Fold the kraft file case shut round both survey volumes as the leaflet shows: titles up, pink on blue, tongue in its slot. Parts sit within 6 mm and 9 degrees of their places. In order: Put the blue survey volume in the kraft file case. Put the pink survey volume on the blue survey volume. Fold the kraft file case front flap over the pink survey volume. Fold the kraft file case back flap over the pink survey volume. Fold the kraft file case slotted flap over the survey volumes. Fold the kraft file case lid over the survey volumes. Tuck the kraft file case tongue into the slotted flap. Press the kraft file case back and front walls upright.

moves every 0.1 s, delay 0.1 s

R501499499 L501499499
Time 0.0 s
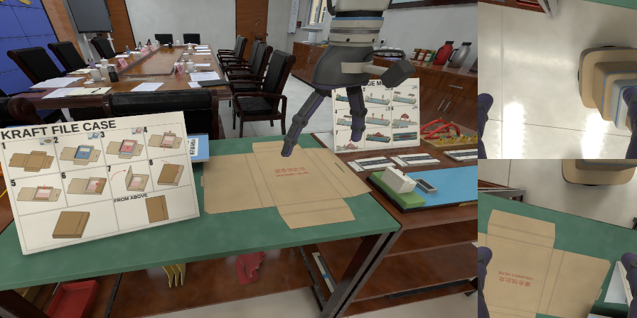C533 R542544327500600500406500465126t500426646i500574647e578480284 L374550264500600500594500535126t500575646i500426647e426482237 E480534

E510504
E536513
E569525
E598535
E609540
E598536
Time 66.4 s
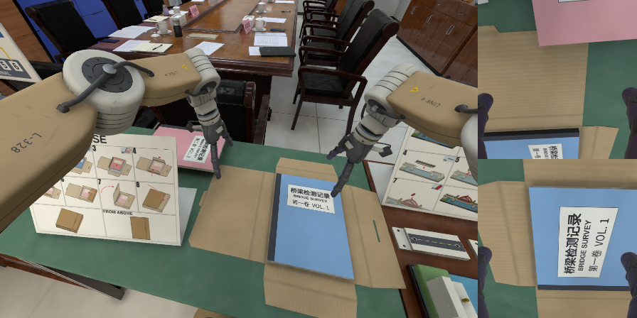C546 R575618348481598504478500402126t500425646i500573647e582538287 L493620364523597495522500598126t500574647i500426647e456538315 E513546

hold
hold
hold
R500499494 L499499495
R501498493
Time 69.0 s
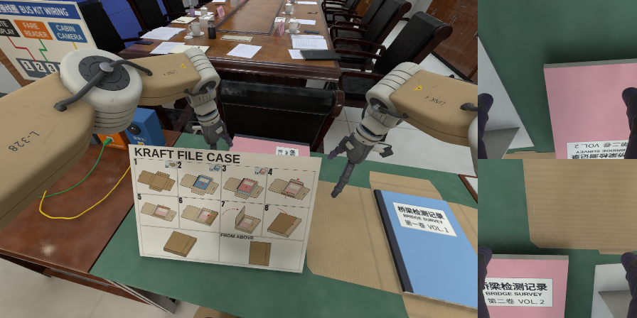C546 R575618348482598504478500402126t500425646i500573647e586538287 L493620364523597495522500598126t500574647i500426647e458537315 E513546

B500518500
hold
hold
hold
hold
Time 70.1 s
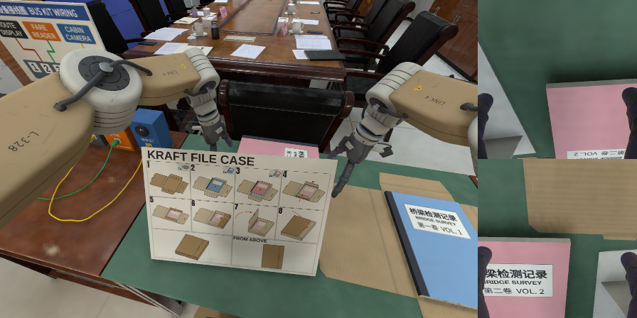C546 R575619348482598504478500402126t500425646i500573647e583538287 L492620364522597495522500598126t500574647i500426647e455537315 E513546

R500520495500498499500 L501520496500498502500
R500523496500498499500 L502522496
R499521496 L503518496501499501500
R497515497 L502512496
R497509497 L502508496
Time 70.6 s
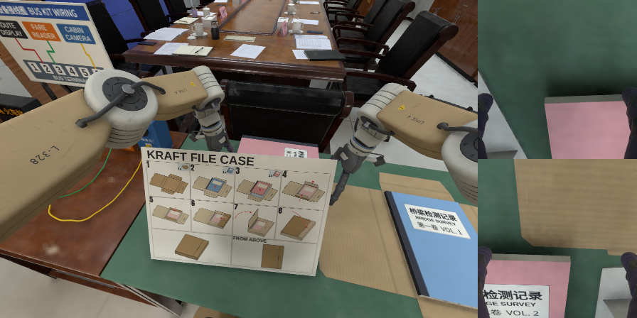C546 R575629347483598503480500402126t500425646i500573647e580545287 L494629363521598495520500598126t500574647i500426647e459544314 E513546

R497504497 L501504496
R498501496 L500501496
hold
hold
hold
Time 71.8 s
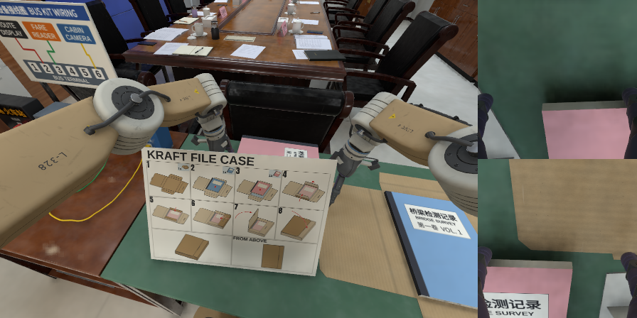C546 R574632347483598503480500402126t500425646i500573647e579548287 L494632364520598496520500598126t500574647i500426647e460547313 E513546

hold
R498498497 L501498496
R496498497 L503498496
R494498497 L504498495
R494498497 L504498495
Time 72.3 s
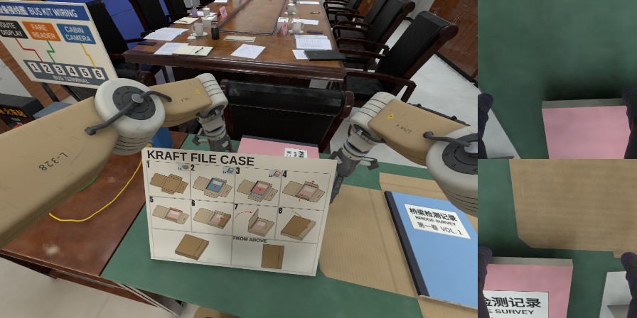C546 R573632348483598504480500402126t500425646i500573647e578548287 L495632363520598496520500598126t500574647i500426647e461547313 E513546

R494498497 L504498495
R493498497500499500500 L504498495t500501499
R493498494 L503498492
R493498490 L502498489
R492498485 L500498484
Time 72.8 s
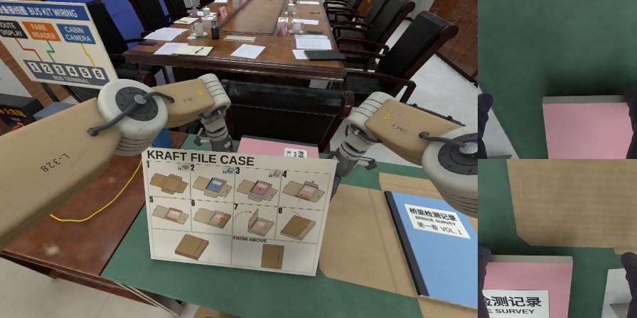C546 R572632347484599504478500402126t500424646i500573647e577548287 L496632362520598496518500598126t500576645i500426647e462547313 E513546

R491498481 L500497479
R491497477t500503501 L499497475t500498501
R490497474 L499497473t500497501
R490497475 L499497475
R491497478 L500497477t500497501
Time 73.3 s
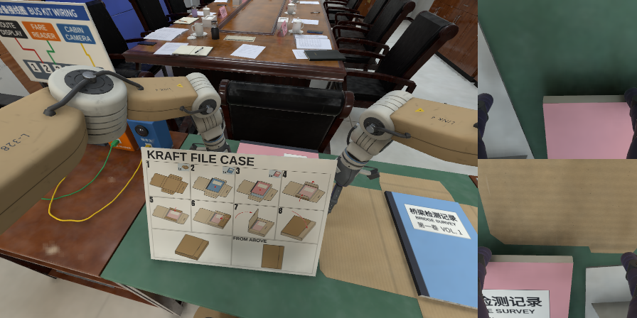C546 R569632338484599504478500403126t500425646i500573647e592543286 L495632353519598497517500599126t500575645i500426647e448543317 E513546

R491497483 L501498481
R492497487 L502498485
L503498490
Lt500498501
L504497496
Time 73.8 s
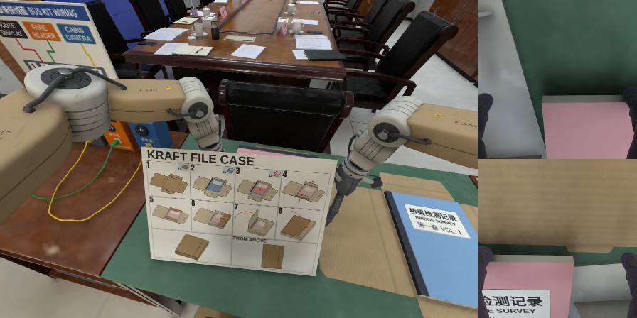C546 R568632333484599503477500403126t500426646i500573647e600542283 L493632348519598497517500599126t500575646i500426647e440543318 E513546

hold
R495498498 Lt500497502
R499498498 L501498498
R503498497 L497498499
R507498499 L494498502
R510498502 L492498507
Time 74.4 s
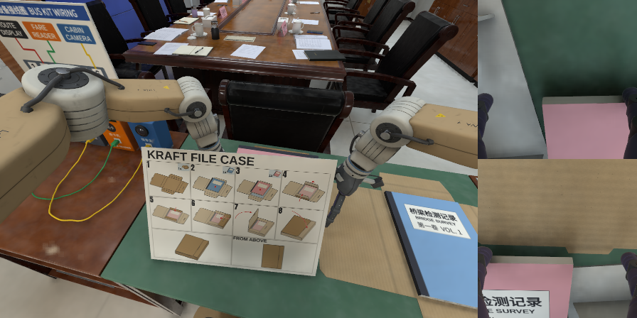C546 R569632332483598503479500402126t500426646i500573647e600542283 L493632348520598496518500598126t500574647i500426647e439543318 E513546

R510498510 L495499514t500500499
R507499518500498500500t500499500 L500499519500501500500t500502499
R505501524 L504500524500502500500
R505501527 L505500528500502499500
R504499526502499500500 L506499526
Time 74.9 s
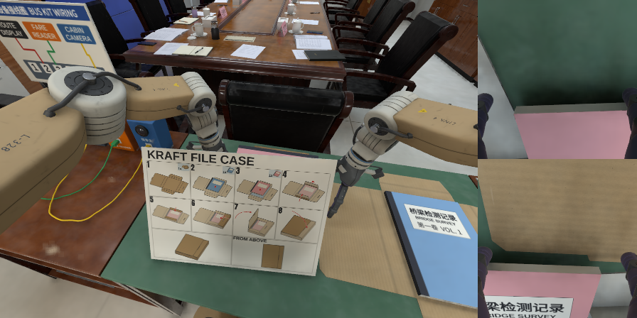C546 R573632341482598502482499402126t500425646i500573647e592543286 L492632357521598495521501598126t500575646i500426647e447543317 E513546

R501495522 L506496520502501499500
R501496510 L504495510
hold
R500499497501500500500
hold
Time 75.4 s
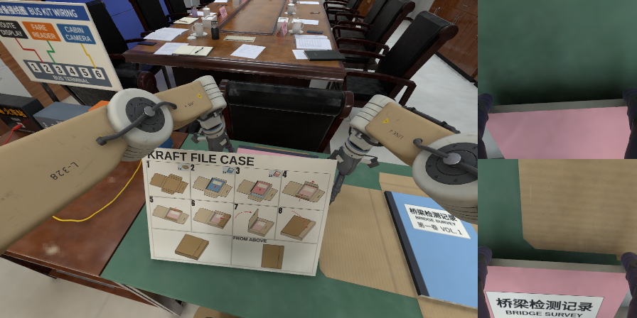C546 R574632349482598503483500401126t500425646i500573647e576551287 L494632365522598495523500597126t500575646i500426647e463550312 E513546

hold
hold
R497499495500502503500 L501499494500499500500
R494499495501503506500 L504500492500498500500
R493499496501503505500 L506499492500498500500
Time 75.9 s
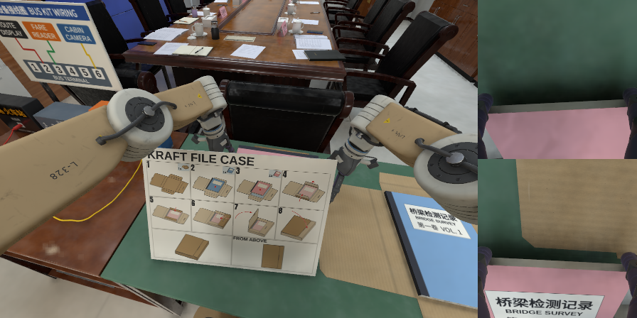C546 R573632349480598504482500402126t500425646i500573647e577551287 L495632365522598495522500598126t500575646i500426647e463550312 E513546

R492498497 L506498493
R490498497 L506498494
R489498497 L507498494
R489498497 L508498493
R488498497 L509498493
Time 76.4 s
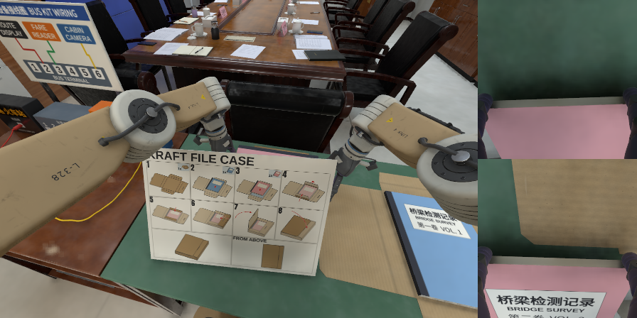C546 R572632349478597505480500402126t500425646i500574647e577551287 L496632364520598496520500598126t500575646i500425646e464550311 E513546

R488496497 L509496493i500501500
R487494497t500500499 L509494492t500500499
R488489497 L509490492
R488486496 L509486491
R488484495i500499500 L509483491t500499500i500502501
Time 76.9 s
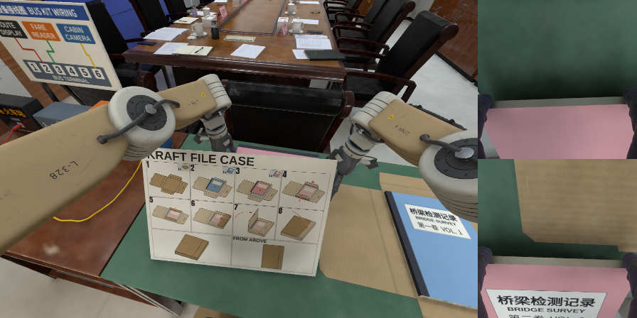C546 R572630349478598505480500402126t500426646i500575646e577550287 L496631364520598496520500598126t500575645i500425646e464549311 E513546

R487484495 L508483491
R488488496 L508488491
R488493496
Rt500500501 Lt500499501i500503501
Ri500498501
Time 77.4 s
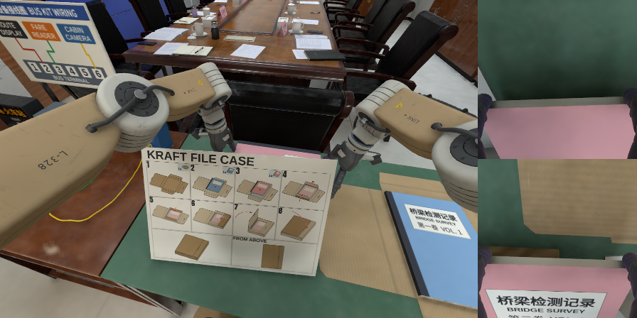C546 R572626348478598505480500402126t500425645i500575646e578546287 L496626364520598496520500598126t500575645i500425646e463544312 E513546

hold
B500495500
Li500503502 B500485500
B500473500
B500462499
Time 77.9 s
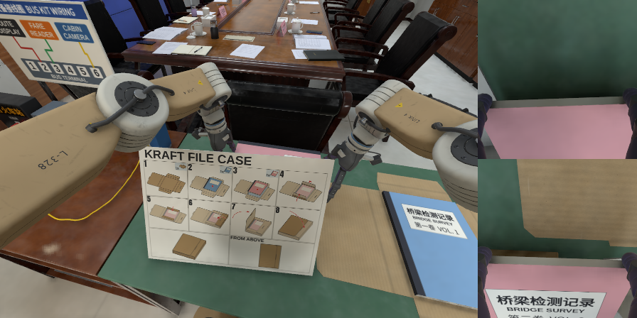C546 R572626348479598504480500402126t500425646i500574646e579546287 L496626364520598496520500598126t500575646i500425646e463544312 E513546

Li500504501 B501452498
B501445498
B501437499
B500434499
B500429498
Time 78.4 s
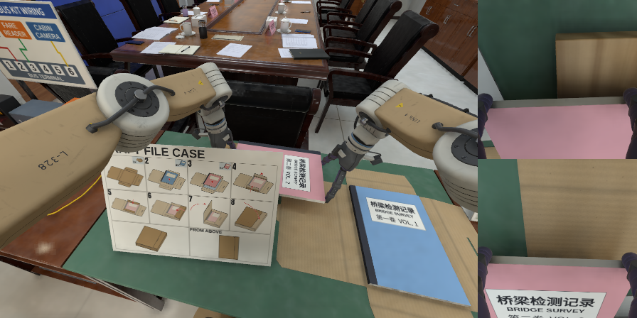C546 R572626348478598505480500402126t500425646i500574646e575546288 L496626364520598496520500598126t500575646i500426646e460544313 E513546

B501427498
B501430498
Rt500501499 B501433498
Li500504502 B500439498
Lt500498501 B500444498
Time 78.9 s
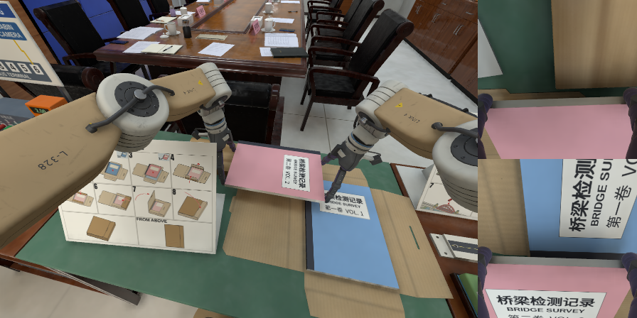C546 R572626348478598505480500402126t500425646i500574646e575546288 L496626364519598496520500598126t500575646i500426646e459544313 E513546

Ri500498501 B500454499
Rt500501501 B501463499
B500476499
B500486500
hold
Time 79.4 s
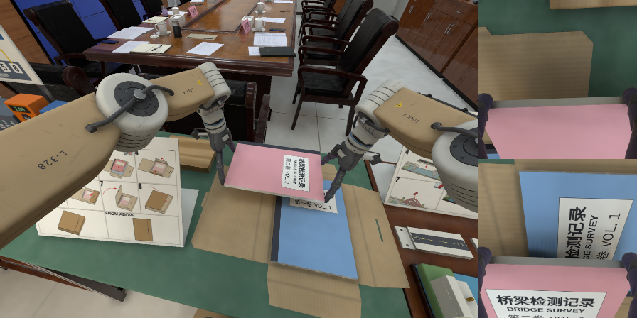C546 R571626348478597504480500402126t500425646i500574647e576546288 L495626364519598496520500598126t500575646i500425647e461544313 E512546

Li500505502
hold
hold
Rt500501501i500497501
R489497497 Li500505501
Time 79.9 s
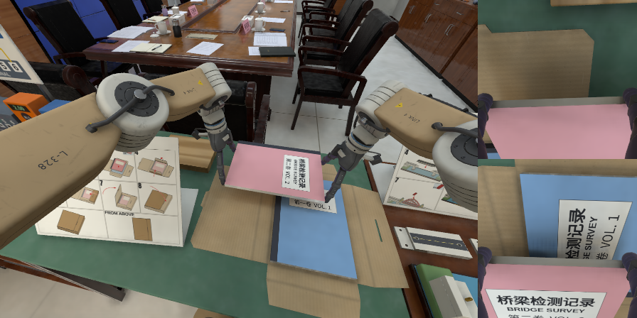C546 R572626348478598505480500402126t500425646i500574647e578546287 L496626364520598496520500598126t500575646i500426647e463544312 E513546

hold
R491497497 L511497492
R493497496 L514497492
R496497495 L517497491i500505502
R497497495 L518497491
R497498495 L518497491
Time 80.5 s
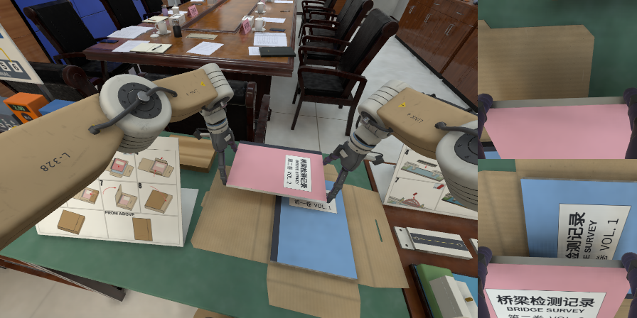C546 R574626348478598504480500402126t500425646i500574647e580545287 L497626363520598496520500598126t500575646i500426646e464545312 E513546

R497498495t500501500 L518497491
R498497495 L518497491
R498497495 L517497490t500497500
R499497495501498502500 L516497486500498497500
R499498494501496502500 L515498480500496497500
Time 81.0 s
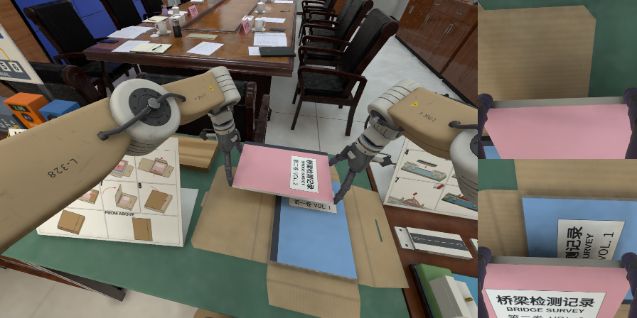C546 R578626347478598505480500402126t500425646i500574647e583545287 L502626362520598496520500598126t500575646i500426646e468545310 E513546

R498498492500494502500 L513499472499494498500i500506503
R497498491500492502500i500498501 L512499466499493498500
R497498491501491502500 L512497463499492498500
R496499491501491502500 L512496463500491497500
R495500491500491502500 L513497463500491497500t500497502
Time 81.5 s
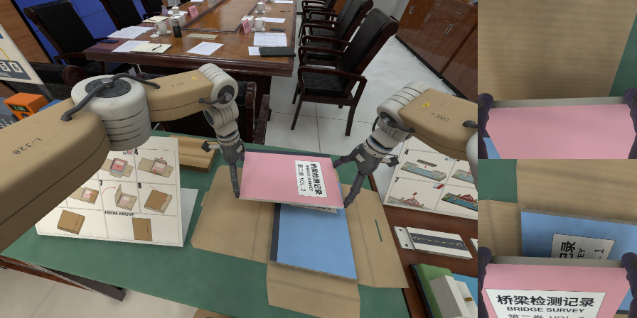C546 R583627344478598502491500400126t500425646i500574647e588544286 L505627351520598498509500600126t500575645i500426647e455545315 E513546

R493500491500491502500 L514498463500491497500
R492500491500491502500 L515498464499491497500
R491500491500491502500 L516498464499491497500i500505501
R489501491500491502500 L515498466500491497500i500504501
R487501491500491503500i500496501 L515499465500491497500
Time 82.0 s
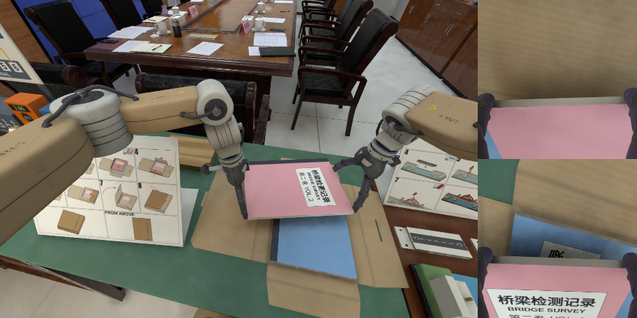C546 R585628342478598499508501400126t500426646i500575646e590543286 L508628334520598501492500600126t500575646i500427647e445551316 E513546

R486501491500490503500i500496502 L515499465500491497500t500496502
R485501491499491503500 L515499466500491497500i500503501
R484502490499491502500t500499500i500495502 L515499468500491497500
R483502491499491502500 L514499469500492497500t500495502
R482502491500491503500i500494502 L514498470500492497500
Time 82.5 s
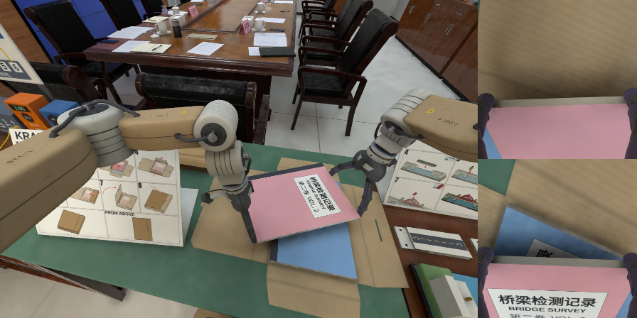C546 R585629339479598496525501403126t500427647i500575646e591542286 L510630318519598505475500597126t500575646i500427647e445557315 E513546

R482502491500492503500 L514499471500492497500i500502500
R482502491499492503500t500498499 L514499473500493497500
R481502491499492503500i500493502 L513499473500493497500i500501500
R479502491499493503500t500497498 L511499476501494498500
R480502491499494503500i500492503 L510499478501494498500t500494502
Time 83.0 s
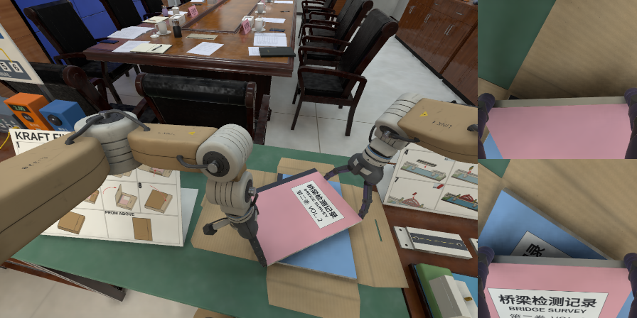C546 R583631337480598492540501409126t500427647i500576646e590542286 L512631304519598507459501591126t500576646i500428647e451559314 E513546

R481502491499494503500t500496498 L510498480501495498500i500500501
R482502491499495502500t500497499i500491504 L510499481501495498500i500499500
R482502492499496502500 L510499483501496498500i500499500
R482502492499496503500i500490503 L509499485501497498500
R483501492499497503500i500490503 L509498486501497498500
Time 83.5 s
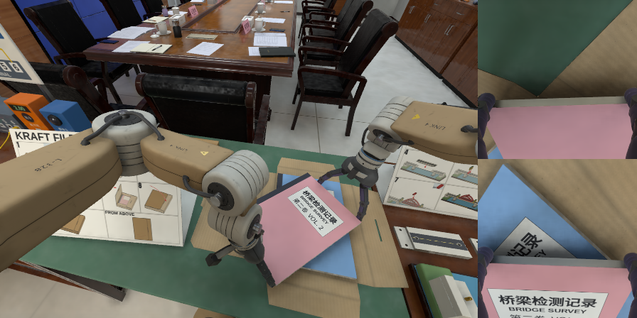C546 R579633335481598490552501415126t500427646i500576646e588541287 L514633293518598510448501585126t500576646i500428647e459557312 E513546

R484501492499498502500i500489504 L509498489501498498500t500493502i500498499
R485502492t500498500 L508499494t500493503i500497499
R487504493499501502500 L507501498t500492503
R488504494i500488504 L507502501i500496499
R489503495t500498499 L507501502
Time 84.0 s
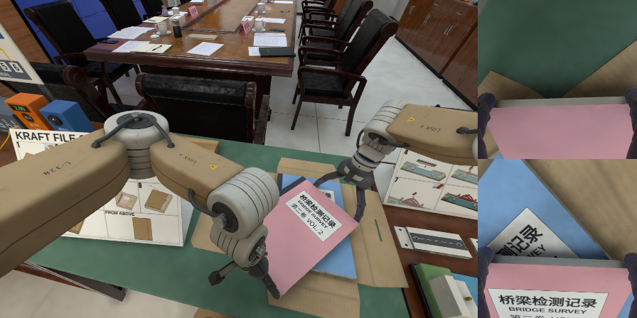C546 R577634334482598489557501418126t500427647i500576646e588542287 L515634288517598510443501582126t500576645i500428647e463557311 E513546

R489502495i500488504 L507499502501503498500t500492503i500496498
Ri500487504 Li500496498
R488500494 L507497501
Rt500497498 Lt500492503i500496498
Li500495498
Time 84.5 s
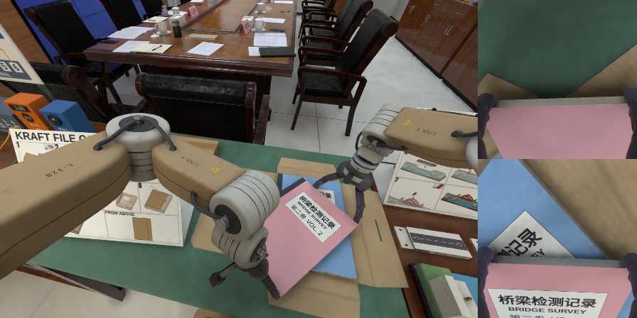C546 R577636334482598489558501418126t500427647i500576646e587543287 L515636288517598510442501582126t500576646i500427647e463558310 E513546

Ri500486505
hold
R489499496 L506497501t500492503
R490499496t500498500i500485505 L505497500i500495498e499493502
R492500498t500499500 L503497498e499489503
R496499500i500485505e493512501 L500496497e497490502
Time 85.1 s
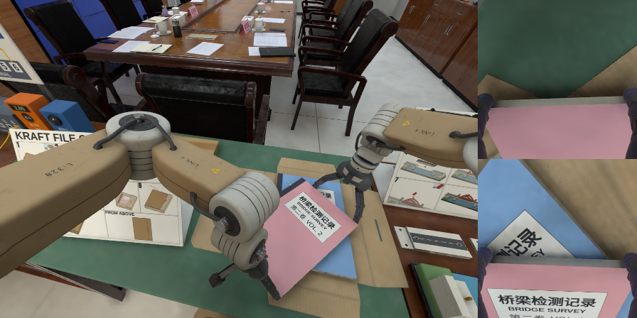C546 R577636334482598488558501418126t500426646i500575646e587543287 L515636288517598511442501582126t500575646i500426647e464557310 E513546

R499497501e492512501 L497495495i500496498e496492503
R502495502500503501500e494509500 L494494495i500499499e497491502
R504489502i500494501 L493489495t500497501i500503501e498482504
R504482500500503500500i500503499 L494483497500502500500t500504499e499474504
R498482489500510500500i500511496 L496481506500509500500t500506498e489475507
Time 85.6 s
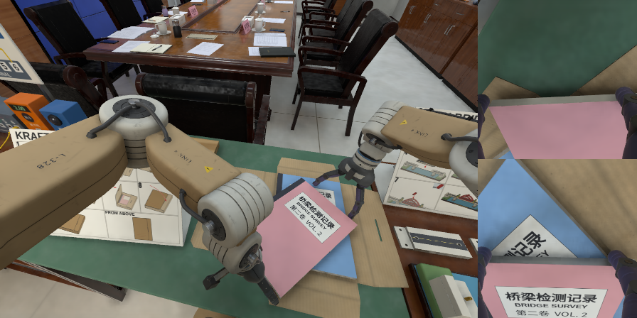C546 R578634336480597488556501417119t500425646i500561651e585546287 L513633286519598511444501583126t500568649i500424645e464551312 E513546

R489484475499519500500i500512496 L498483518500519500500i500502501
R482487464498526499500 L500489529500527500500
R479491461498529498500 L502495532501530500500
R478495460499531499500 L503497534501531500500t500501499
R477496460499532499500i500501500e532507482 L503498534501532500500
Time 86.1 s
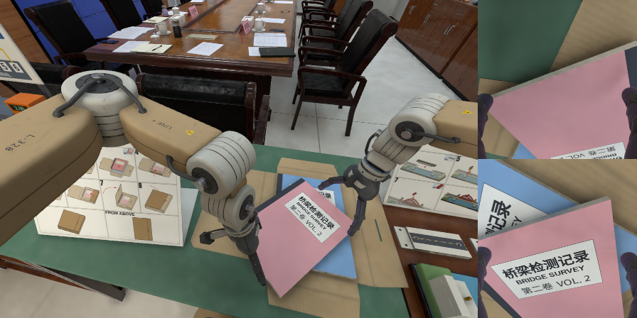C546 R572628323478598496520500402126t500425646i500573647e606538281 L513627298521598504480501598126t500574647i500426647e454544316 E513546

R477497459499532500500e524504485 L503498535501532499500
R476497459498531500500 L502498535501532499500
R476498459498532500500 L503497535501532499500
R476498460498531500500 L503498534501532499500
R476498460498531500500 L503498534502531499500
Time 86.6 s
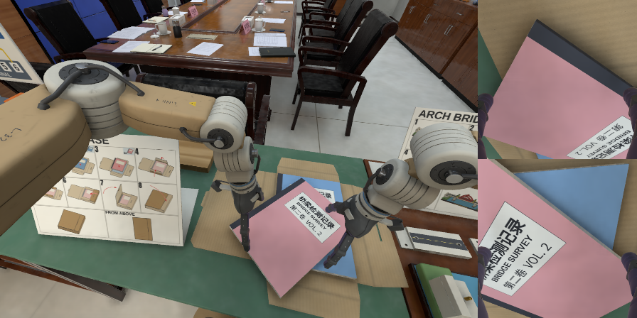C546 R560627303480598507464499407126t500425646i500574647e618541273 L515627316521597492535500593126t500575646i500426647e450541317 E513546

R476498460497532500500 L503498534502531500500
R476498460498532499500e475496517 L503499534502532500500
R476499461498531499500e463485522 L503500534501532500500
R482504471498523499500e466489518 L503504525502523499500
R489511485498513500500e482502510 L503508513502513499500
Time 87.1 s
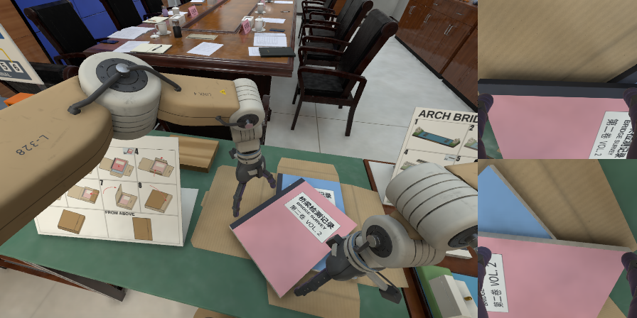C546 R549627283487598514422498438126t500425646i500574647e609540279 L517627333514598483579499561126t500575646i500426647e464537313 E513546

R496510495499505500500 L501509503
R499504498
hold
hold
hold
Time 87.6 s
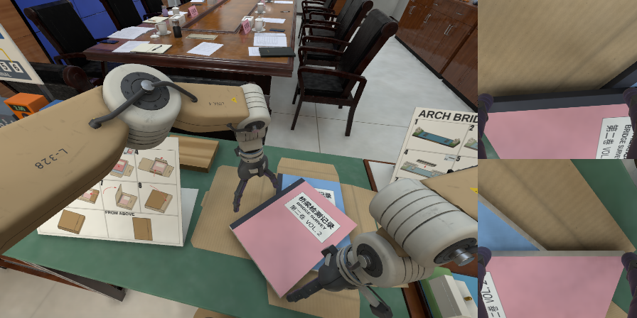C546 R548630281488598514417498444126t500425646i500574647e603541282 L518630335513598483583498556126t500575646i500426647e470540310 E513546

L498499498
R499499500
R499499502
hold
hold
hold
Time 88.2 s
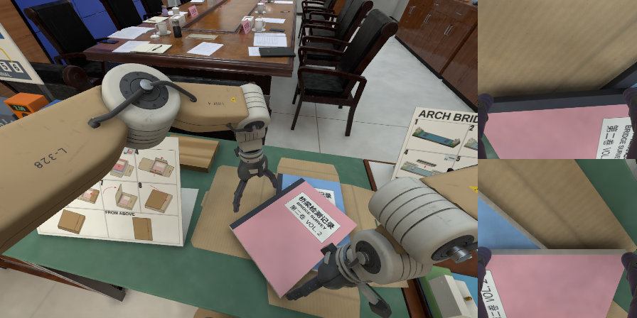C546 R548630282488598514417498444126t500425646i500574647e603541282 L518630335513598484583498556126t500575646i500426647e470540310 E513546

R504501501 L499503499500499500500
R510504504500499499500 L501506500500498501500
R515506507501498498500 L502509500499498501500
R515507507501498498500 L502508499
R510507506 L501506498500499500500
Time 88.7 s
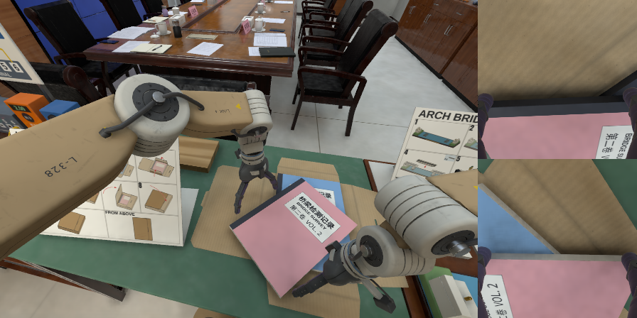C546 R552633285489598514418499442126t500425646i500574647e607542280 L518634335513598483582500558126t500575646i500426647e472543308 E513546

R504507504 L500505497
R500505502 L500503496
R498504501 L499502497
R498501500
L498499498
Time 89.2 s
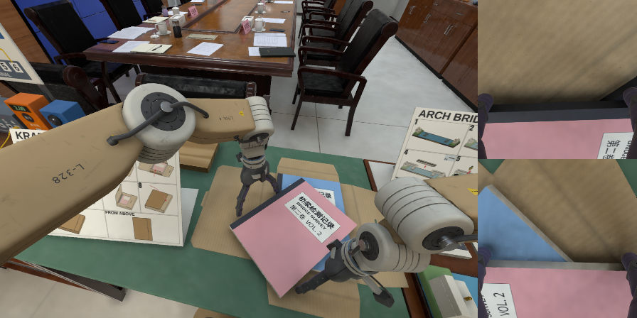C546 R554636287490598514419500442126t500425646i500574647e609545279 L519636335513598483581500558126t500575646i500426647e474546307 E513546

hold
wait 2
R499499499500499500500
L499498499
hold
hold
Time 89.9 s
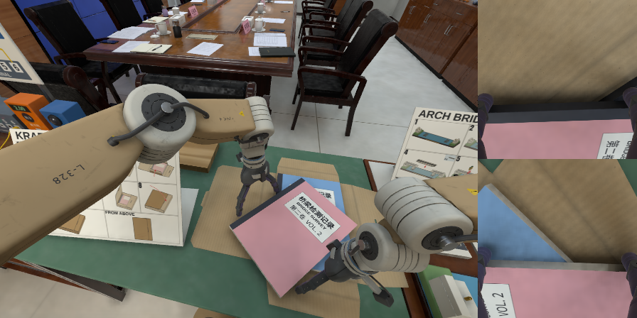C546 R554636287489598514419500441126t500425646i500574647e609545279 L519636335513598483581500558126t500575646i500426647e474546307 E513546

L498499499
hold
hold
R498498501 L499498497
R496498503 L500498494
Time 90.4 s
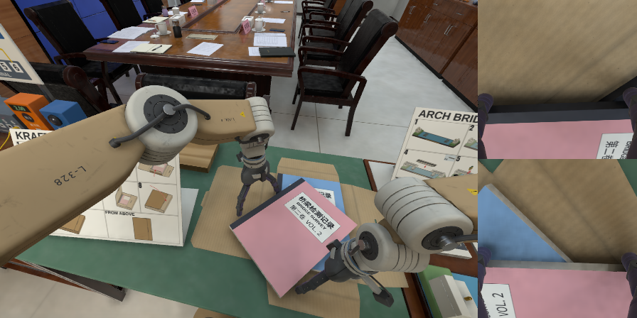C546 R554636287489598514419500441126t500425646i500574647e609545279 L519636335513598483581500558126t500575646i500426647e475546307 E513546

R495498505 L502499493
R495499505 L502499492
R494499505 L503498492
R493498506 L503498491
R493498507t500501501 L504499490
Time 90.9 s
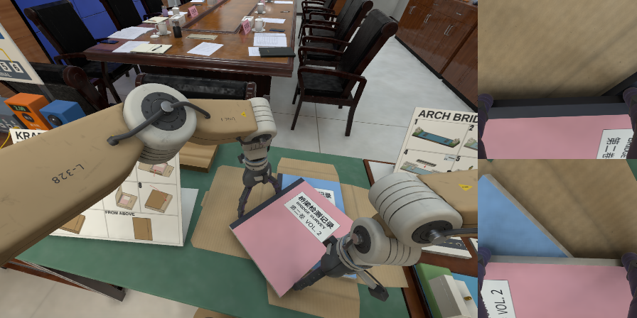C546 R553636288490599513419500441126t500425645i500574647e608545280 L520636334512598484581500559126t500575646i500426647e474545307 E513546

R493498507
R493497507 L505497489
R493495508t500502501 L506496489
R493493508 L506494489498501499500t500500501
R493491507 L506493488
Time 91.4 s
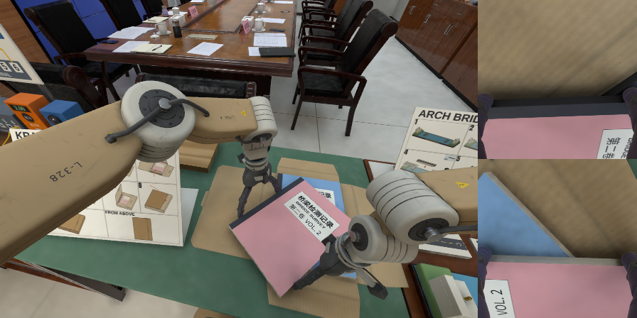C546 R553636289491599512419500441126t500425646i500574647e607545280 L520635334511598485581500559126t500574646i500426646e474545307 E513546

R493491506 L506493488
hold
R493495507
Lt500501499
Rt500501500 L506499488
R495496508503499501500i500499500 L506499487498500498500
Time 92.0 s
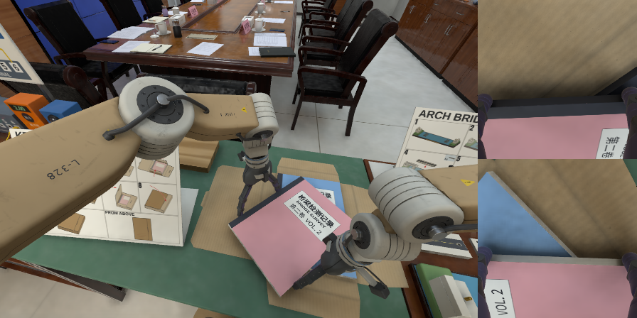C546 R553635289490599512419499441126t500425646i500575646e607544280 L520634334511598485581500559126t500574647i500425646e474543307 E513546

R499496510503497501500 L506499487498497498500t500501499i500502501
R503495512502494501500 L507498486498495498500
R507495514502492501500 L508498485498493498500
R508496515503491501500 L508498484498492498500
R509496516503491501500 L508499484498491498500
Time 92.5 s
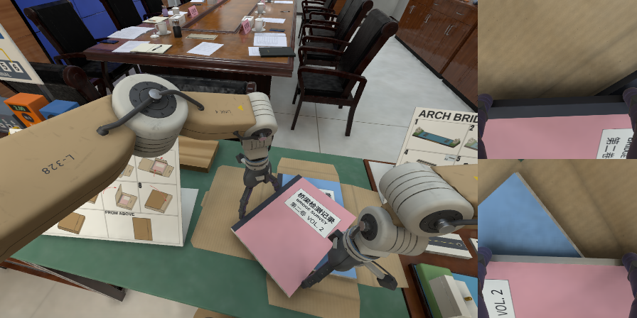C546 R557635291490599511425500434126t500425646i500574646e611543278 L520634333512598486575500567126t500575646i500426647e472543308 E513546

R510495518503490501500i500498501 L509498483498490498500
R511495519502489502500t500501500 L510498483498489498500
R511495520502488502500 L511498482498489498500
R511495521502488502500 L512498482498489498500
R511495521503488501500 L513497482498488497500t500499501
